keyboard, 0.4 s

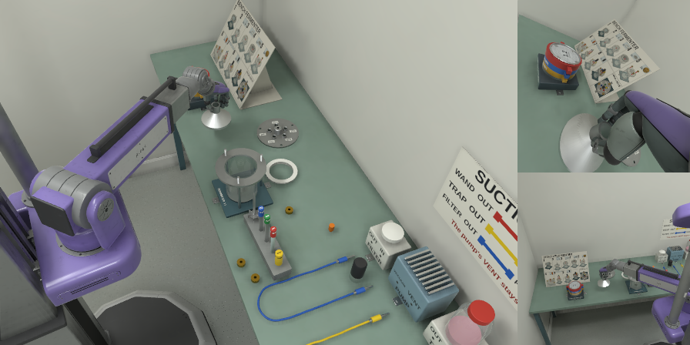R -159 1061 1260, 0 100 0, 47 0 88, 24, tips 16 27 122, 21 65 123, 3 66 123, -12 60 120, -27 61 108. Base. Camera 2017, 0 75 66, 100 0 0

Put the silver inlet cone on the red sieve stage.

> a32 r38 w79 x15 thumb 0 -5 1 index 1 2 1
